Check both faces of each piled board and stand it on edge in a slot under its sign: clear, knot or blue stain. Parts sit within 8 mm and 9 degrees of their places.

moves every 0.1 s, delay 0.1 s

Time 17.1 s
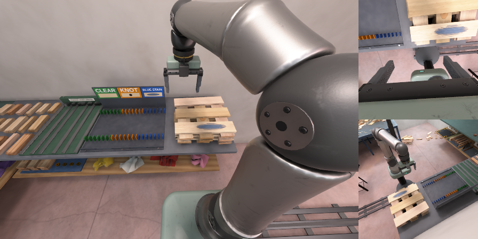C548 R503575356500600500600500503110e532521271

hold
R500497500
R500490500e500491500
R500482500e500482500
R500477500e500478500
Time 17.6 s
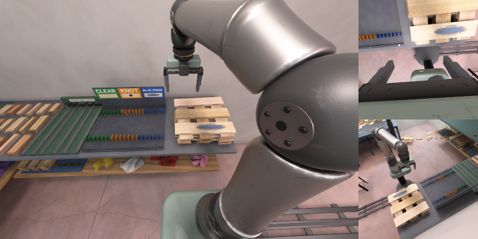C548 R503574356500600500600500503110e532522271

R500477500e500479500
R500478500e500479500
R500484500e500479500
R500492500e500486500
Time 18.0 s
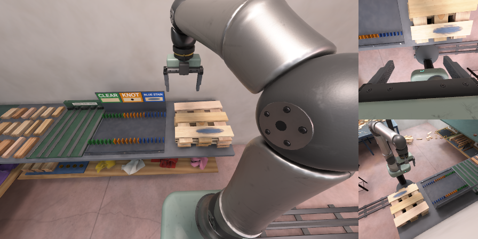C548 R503573356500600500600500503110e532522271

hold
hold
hold
hold
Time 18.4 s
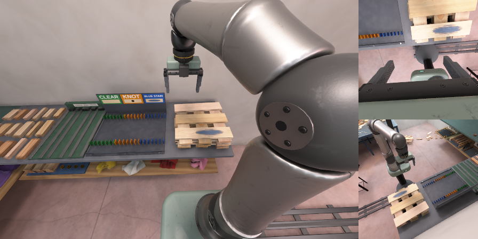C548 R503575356500600500600500503110e532521271

hold
B500496500
B500488500
B500478500
B500469500
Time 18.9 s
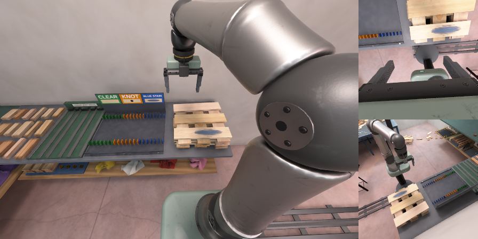C548 R503575356500600500600500503110e532521271

B500460500
B500452500
B500446500
B501441500
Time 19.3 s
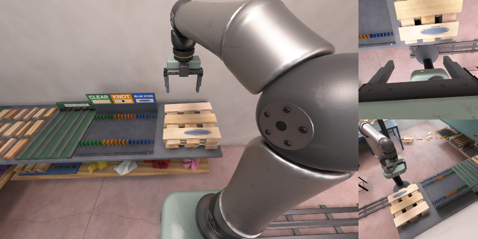C548 R503575356500600500600500503110e529521271

B501436500
B500434500
B500432500
B500433500
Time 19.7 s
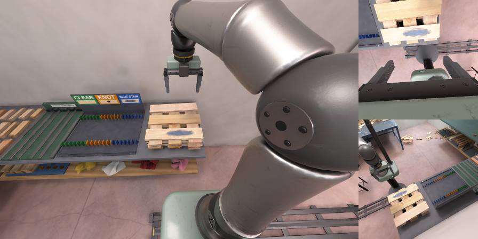C548 R503575356500600500600500503110e532521271

B500434500
B500437500
B500441500
B501447500
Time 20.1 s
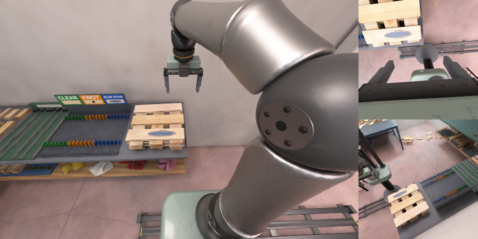C548 R503575356500600500600500503110e528521271

B501454500
B500463500
B499471500
B500480500
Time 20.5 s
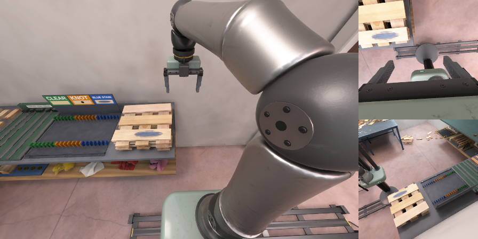C548 R503575356500600500600500503110e530521271

B501489500
hold
hold
hold
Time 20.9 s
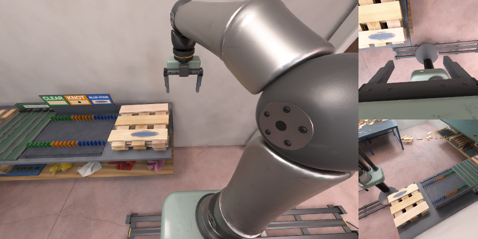C548 R503575356500600500600500503110e532521271

hold
hold
hold
hold
R496501501500499498486
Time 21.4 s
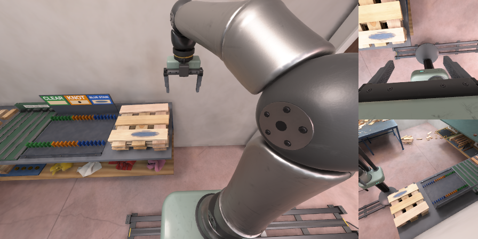C548 R503575356500600500600500503110e532521271

R491502502500497494500
R483505504501495490500
R478506506501494486500
R475506506501493484500
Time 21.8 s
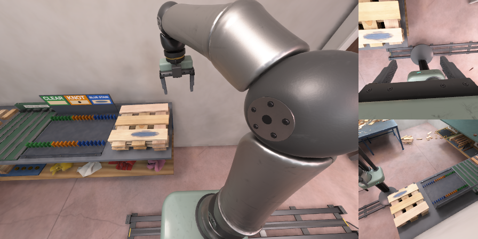C548 R498576358511599501599489508096e530522274

R474508507502492483500
R474508506503491483500
R475507505503490484500
R476507504504490484500
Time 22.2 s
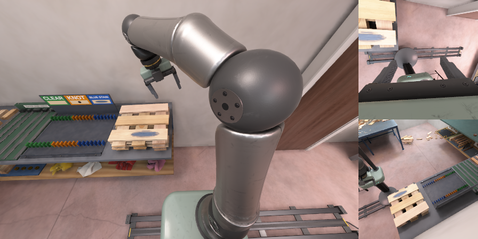C548 R487579360535593507591464519096e522524283

R477508503505490485500
R478509502505489485500
R480510502505488486500
R481511500506488487500
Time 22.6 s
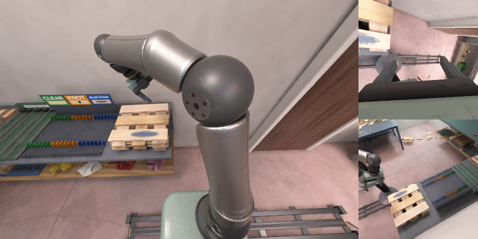C548 R477583362554582520576442530096e513528289

R483511499507488487500
R484512498507487488500
R485514497507486489500
R486516495507485490500
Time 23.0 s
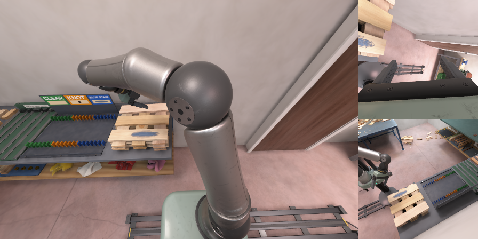C548 R469588361562568539557426536096e506530289

R487518494507485491500
R489519493507485492500
R490521492508484493500
R491523491508483494500
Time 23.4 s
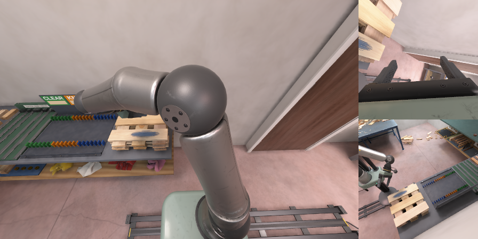C548 R464596359559553560538415538096e504530286

R492525491507483494500
R493527490507483495500
R493529489507483496500
R493531488507483497500
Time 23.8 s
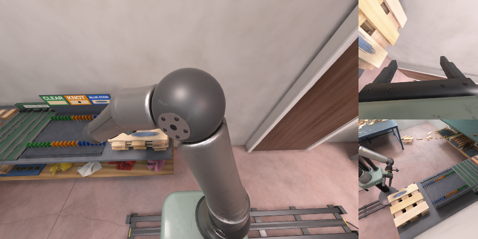C548 R460607355545541580520409535096e502530283

R493534488507483497500
R494536488507483497500
R493538488507483498500
R493540488507483499500
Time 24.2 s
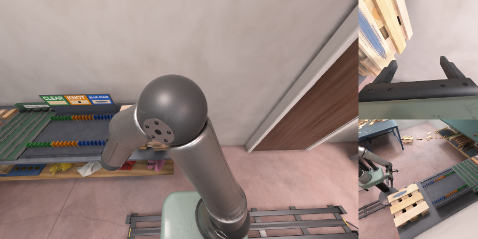C548 R457623349524529593507404528096e497532283

R493541488507483499500
R493536489506485499500
R494529492504488500500
R496518495503493500500
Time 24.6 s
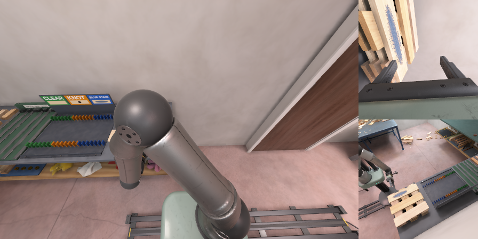C548 R454639344501520598500402520096e484541288

R498510497502496500500
hold
hold
hold
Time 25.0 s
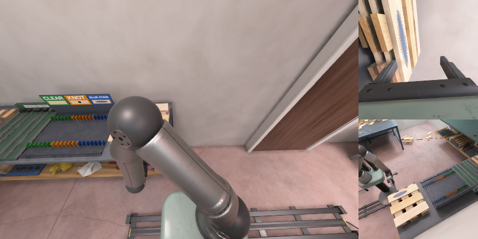C548 R453643343496517598500401517096e478546290

hold
R500504502
R500509505
R500516512
R499520519
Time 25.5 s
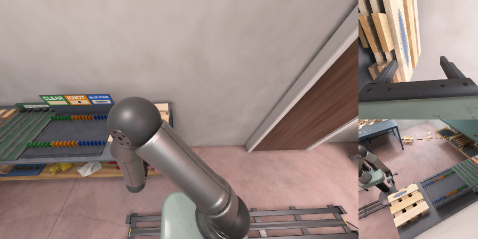C548 R453645344496517598500401517096e477547291

R499514523
R499506523
R499501520
R498501516
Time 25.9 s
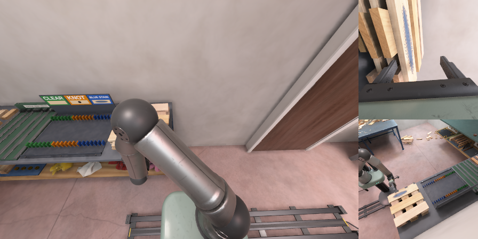C548 R453651354496517598500401517096e475553297

R500500510
R500500506
hold
hold
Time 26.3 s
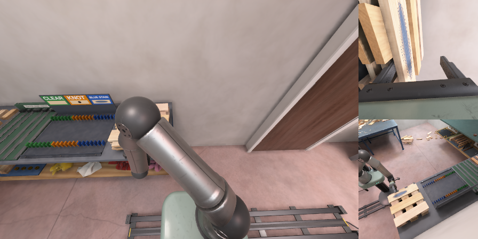C548 R453651359496517598499401517096e476553299

R500500500500500500460
hold
hold
hold
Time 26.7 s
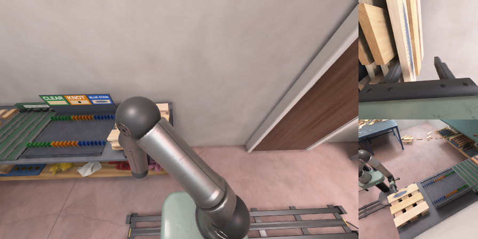C548 R453651359496517598499401517056e476553299

R500500500499500500486
R500503499494500500500
R500506499489500499487
R500507499487500499500
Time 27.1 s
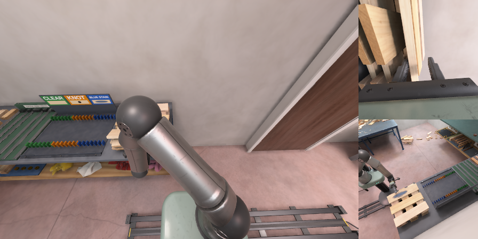C548 R453652359496521598499402521042e477552299

R500506499487500500500
R500504499492500500500
R500501499497500500500
hold
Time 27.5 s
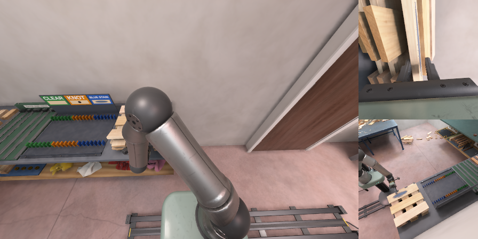C548 R452654358496537593499407537029e483547299

R500499500500500500471
hold
hold
hold
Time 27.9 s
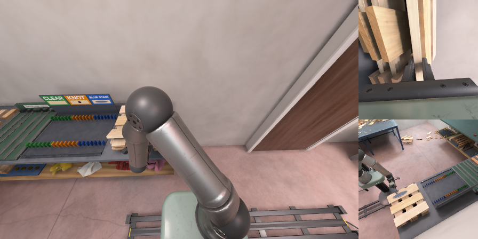C548 R452654358496538593499407538016e483546299

R500501500
hold
hold
R500499501497500500500
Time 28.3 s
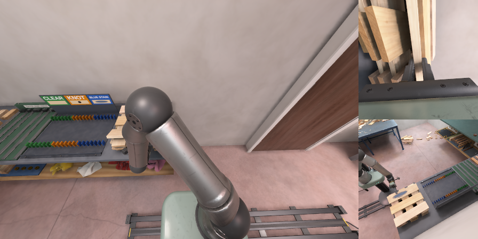C548 R452654358496537593499407537015e483547299

R500496501495500500500
R500492502492500500500
R500488503489500500500
R499485503487501500500
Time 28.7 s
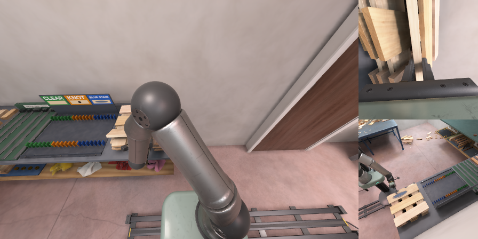C548 R452652359496546589498411546015e488543298

R498484503486502500500
R496485502486502500500
R496487502488501501500
R496489502489502501500
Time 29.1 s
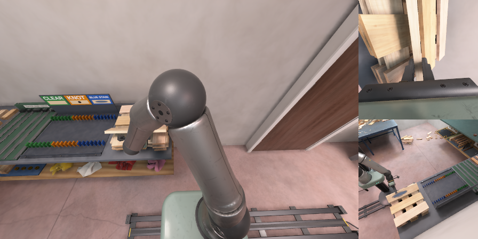C548 R451646360499564577499423564015e498535294

R496491501490502501500
R495492501491502501500
R495493501491503501500
R494493501490503501500
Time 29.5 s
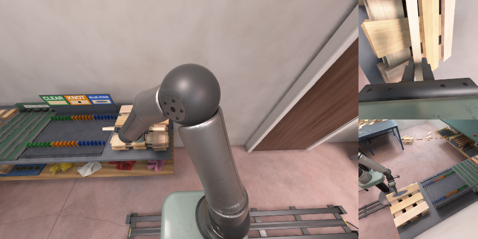C548 R450642360501575566501434575015e503532292

R494493501490503501500
R494493501490503502500
R493494501489504502500
R491495500488505502500
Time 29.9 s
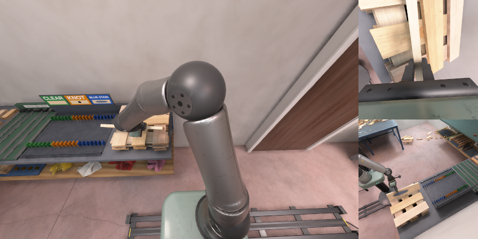C548 R447639361503585553506447585015e506532295

R490495500486506502500
R490495500485506502500
R489496500484507503500
R489497500484507504500
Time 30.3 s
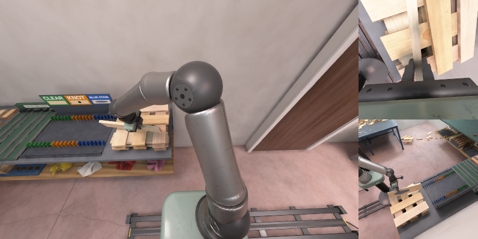C548 R443637361504595532515467593015e507535302

R490498500485507504500
R491498500485506504500
R492499501486505504500
R496499502490504504500
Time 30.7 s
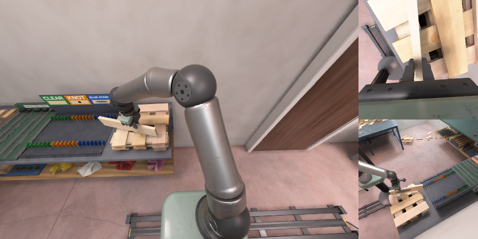C548 R438637361501600509525491596015e508541311

R498500501494502503500
hold
hold
R500499500500500500500
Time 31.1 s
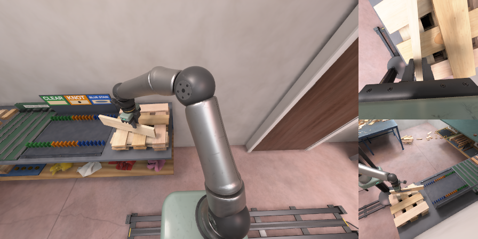C548 R437637361498600501528500596015e509544316

hold
hold
B500501500
B500507500
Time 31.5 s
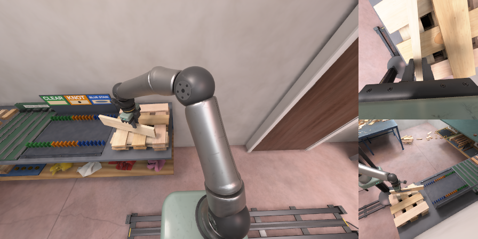C548 R437637361499600500528500596015e509544316

B500518500
B500531500
B499543501
B499552501
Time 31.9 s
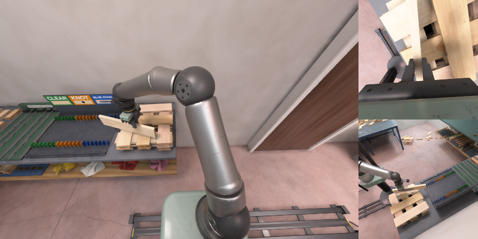C548 R437637361499600500528500596015e511544316

B500559501
B500562501
B500562501
B500559501
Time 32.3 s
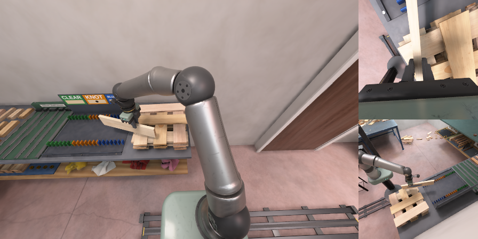C548 R437637361499600500528500596015e512544316

B500554500
B500546500
B500536501
B500524501
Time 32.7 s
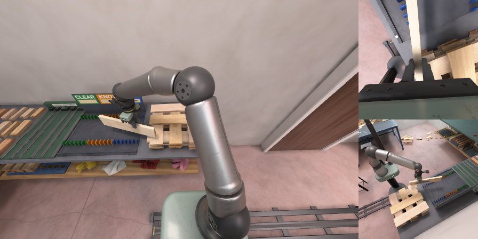C548 R438637361499600500528500596015e509544316

B500512500
hold
hold
hold
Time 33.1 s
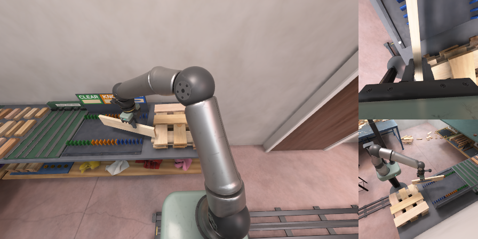C548 R438637361499600500528500596015e509544316

hold
hold
R498499500500502501500
R496500501500505501500
R491501502500510501500
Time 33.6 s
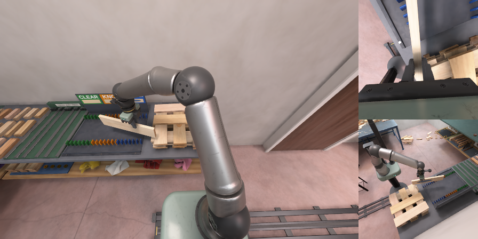C548 R437637361498600500529500596015e508544316

R487501503499514501500
R485501504499516501500
R484502504500517501500
R483503503500517501500
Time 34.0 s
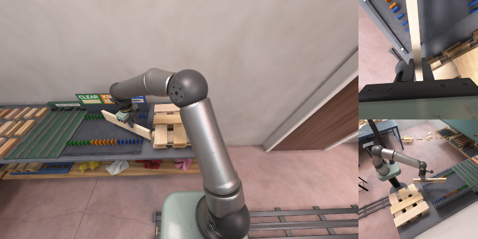C548 R432637362498600500547501588015e504546317

R483503504499517501500
R482504505499518502500
R482505505500518502500
R481505505500517501500
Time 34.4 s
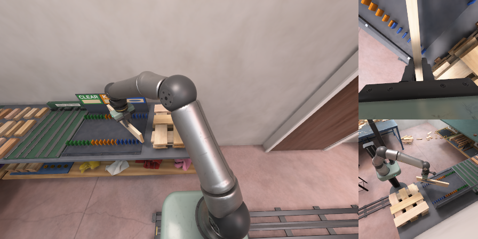C548 R425639364497600499570503572015e498551318

R480506505500517501500
R480507505500517501500
R481508505500517502500
R481509506500517502500
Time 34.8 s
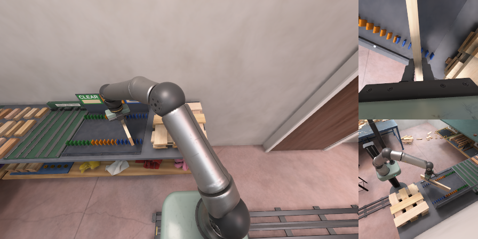C548 R416642366495600499586504551015e490556318

R480510506499517501500
R479512506499518501500
R479513506500517501500
R481513506500516501500
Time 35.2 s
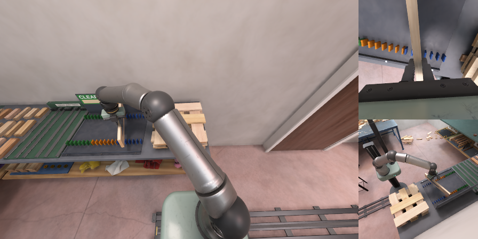C548 R408646369494600499596506529015e482565320

R483513505500514501500
R488510504500510500500
R493505503501506500500
hold
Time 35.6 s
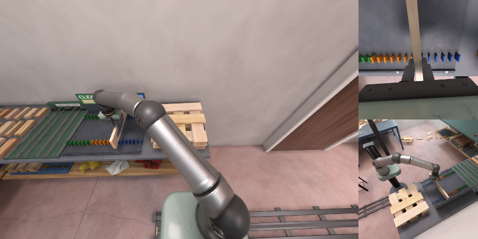C548 R400653371493600500600507504015e476574320

hold
hold
hold
R500503501500500499500
R500508503
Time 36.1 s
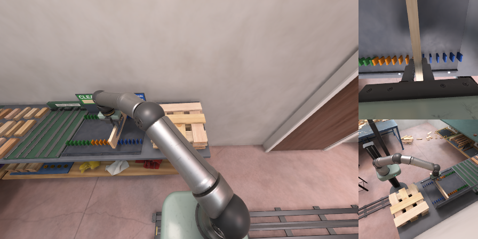C548 R399653372493600500600507502015e475574320

R500516506
R500522507
R500523506
R500519503
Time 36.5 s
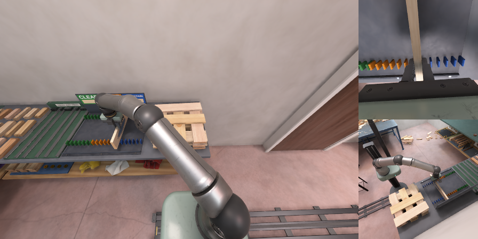C548 R399658373494600500600506502015e473579322

R500514501
R500511500
R500508500
R500505500
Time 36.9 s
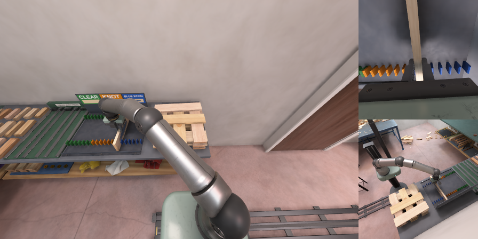C548 R399667374494600500600506502015e473583323

R500502500
hold
hold
R500503500499500500510
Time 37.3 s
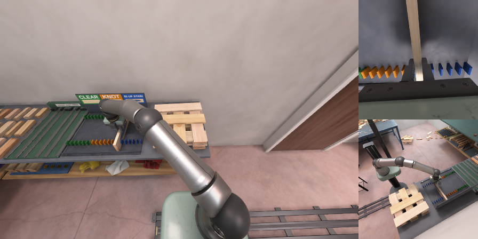C548 R399668375494600501600506502015e472583323

R500503500499500500506
hold
hold
R500498500
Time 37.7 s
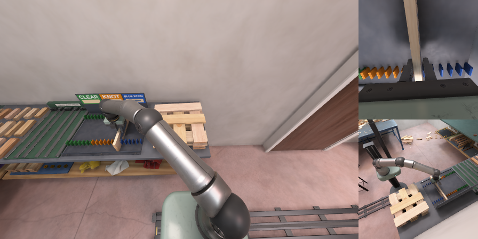C548 R399669375494600500600506502021e472584323

R500495500
R500487500
R501476500500501501500
R504472502500502504540
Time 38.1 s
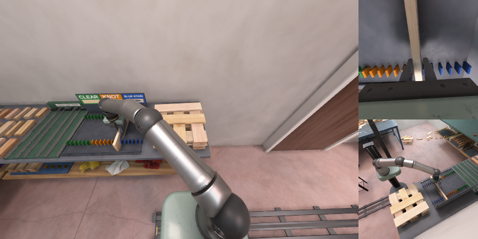C548 R399666375494600500600506502021e473583323

R510478503501505509540
R515485504501507513540
R519488503501509514534
R521490503501510514500
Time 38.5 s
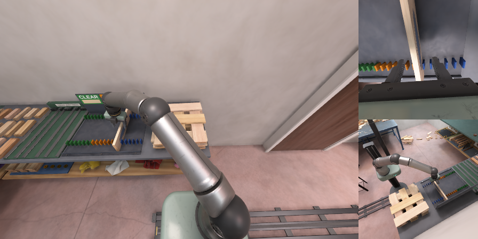C548 R403656376482598502598518496066e482569323

R523492502501510514500e539470502
R525493503502510514500
R527493503503510514500
R528492502504511514500
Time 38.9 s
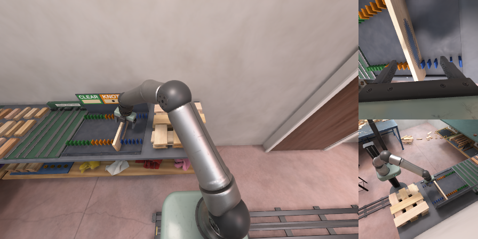C548 R413652377462592509590539482096e498555323

R529493502504511513500
R530494502504512513500
R530494502504512513500
R531494502505512512500
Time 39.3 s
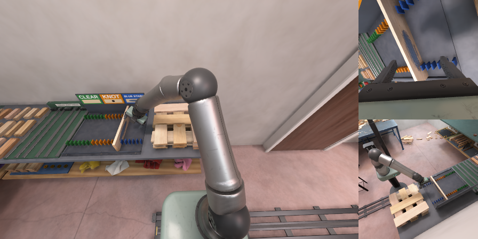C548 R426649378447582522576558471096e514546321

R531494502506512511500
R531494501506512511500
R532495501506513511500
R532496500507514510500
